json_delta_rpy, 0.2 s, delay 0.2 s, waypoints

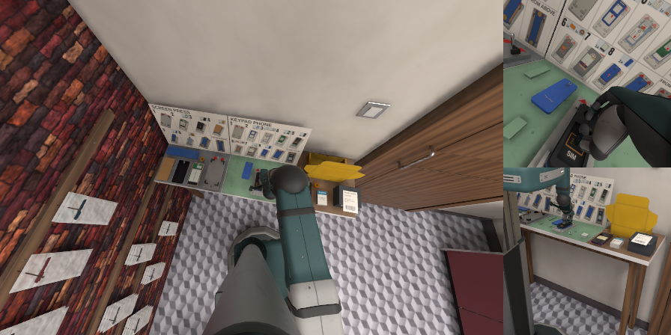R 19 527 17, -22 7 -97, 26 97 1, 4, tips 18 33 106, 19 59 108, 6 45 62. Base. Head 85 69. Camera -56 226 988, 3 36 -93, 100 -8 0

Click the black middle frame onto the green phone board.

{"arm": {"position": {"x": -0.2, "y": -2.0, "z": -12.0}, "rotation": {"roll": 0.3, "pitch": -0.2, "yaw": 0.2}, "grip": 0.00, "thumb": {"thumb_x": 0.2, "thumb_y": 3.6, "thumb_z": -1.9}, "index": {"index_x": 0.4, "index_y": -5.0, "index_z": -2.7}, "middle": {"middle_x": 0.0, "middle_y": 0.0, "middle_z": -0.1}}, "base": {"forward": -0.1, "left": 0.0, "turn_left": 0.0}, "head": {"pan": -0.1, "tilt": 0.0}}
